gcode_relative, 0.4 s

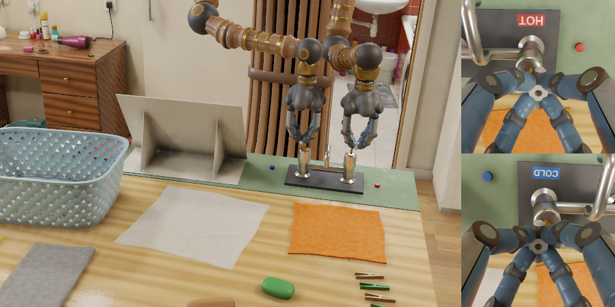R 532 180 159, 0 0 -100, 59 81 0, 16, tips 0 -18 179, 18 0 179, -1 18 179, -18 0 178. L 511 354 159, 0 0 -100, -79 62 0, 16, tips 0 18 178, 17 0 179, 0 -18 179, -18 0 178. Base. Camera 2168 461 899, -85 -27 -44, -32 95 2

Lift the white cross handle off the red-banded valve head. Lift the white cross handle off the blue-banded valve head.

T1 G91 G1 X24.1 Y-24.2 Z-14.9 A-0.1 B-0.1 C4.7 S1.1
T2 G91 G1 X11.3 Y30.5 Z-15.2 A0.0 B0.0 C0.0 S1.5
T2 M100 (thumb) 0.0 -1.1 -1.1
T2 M100 (index) -2.0 0.0 -1.8
T2 M100 (middle) 0.1 1.0 -1.0
T2 M100 (ring) 1.1 0.1 -1.2
